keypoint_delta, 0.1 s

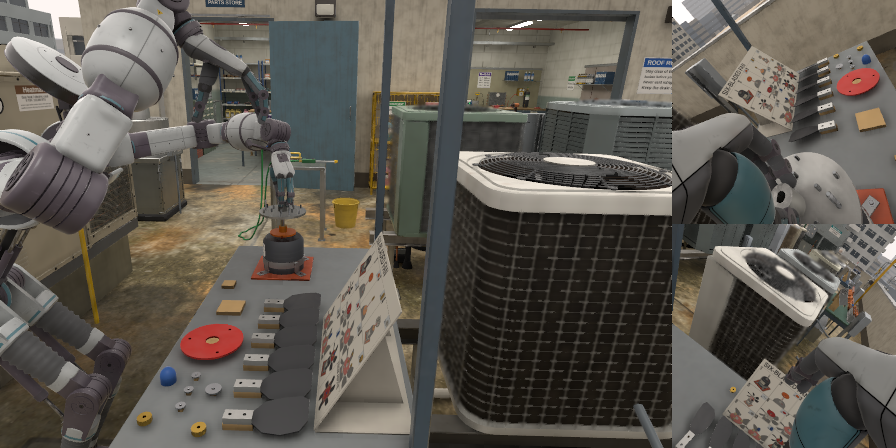R -238 74 1001, 0 100 0, 99 0 10, 119, tips 21 -14 152, 30 130 154, 6 130 155. L -177 387 1426, 1 100 -1, -43 1 90, 20, tips 22 -38 153, 34 -79 155, 9 -79 154. Base. Camera 637, 1 31 95, 100 -2 0

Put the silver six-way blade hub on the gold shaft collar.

R499500500 L499518501506500487494500513t502476491i498513496m500512495 B500500500
